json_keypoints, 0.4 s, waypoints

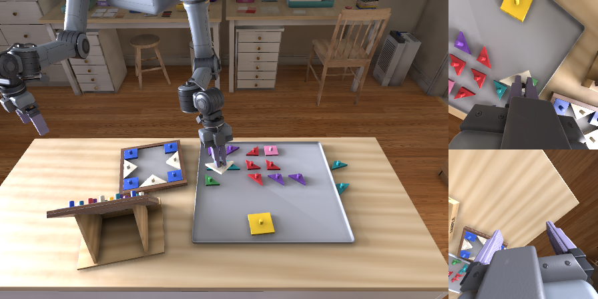R 580 -50 209, 0 0 -100, -16 -99 0, 94. L 375 521 107, 22 26 -94, 76 -65 -1, 12. Camera 952 838 788, -64 -34 -69, -45 89 -1
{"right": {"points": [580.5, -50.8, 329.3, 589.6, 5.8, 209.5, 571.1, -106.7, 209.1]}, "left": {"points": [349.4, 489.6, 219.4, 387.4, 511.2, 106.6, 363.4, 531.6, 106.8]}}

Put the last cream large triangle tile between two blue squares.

{"right": {"points": [580.6, -51.0, 329.8, 589.8, 5.7, 210.1, 571.3, -106.7, 209.6]}, "left": {"points": [348.2, 338.7, 204.0, 380.6, 364.9, 91.0, 364.8, 377.2, 91.1]}}
